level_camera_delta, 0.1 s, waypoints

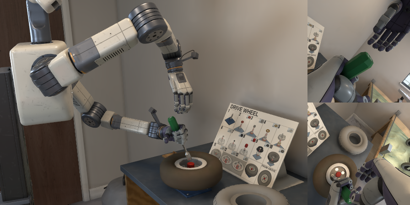R 86 370 1437, -16 94 30, 43 34 -83, 39, tips 15 20 124, 21 74 125, 4 74 125, -12 75 122, -28 76 110. L 60 485 1400, -9 6 -99, -96 27 11, 13, tips 15 -6 124, 20 -35 71, 5 -34 70, -9 -33 62, -21 -38 54. Base. Camera 1562, -1 24 97, 100 6 0

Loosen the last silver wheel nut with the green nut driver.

R497500503500551500500t500501500i500500500m500499500r500500500l500500500 L500500500500500500501t500499500i500498497m500498496r500497498l500500500 B500500500
